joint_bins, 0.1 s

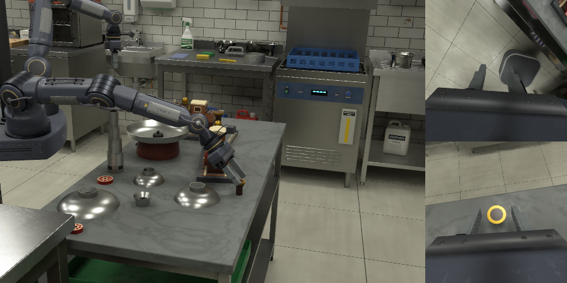R joints 30 74 23 31 -64 33 31, 764 -522 838, 58 -33 -74, -49 -87 0, 58. L joints 4 7 -21 95 -16 70 -11, 381 420 1053, 0 0 -100, 17 -99 0, 38. Torso joints 517. Base. Camera 372 -1928 1441, 20 93 -31, 98 -20 3

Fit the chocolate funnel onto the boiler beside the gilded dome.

131 130 139 128 115 130 131 43 128 128 128 128 128 128 128 89 128 128 128 128
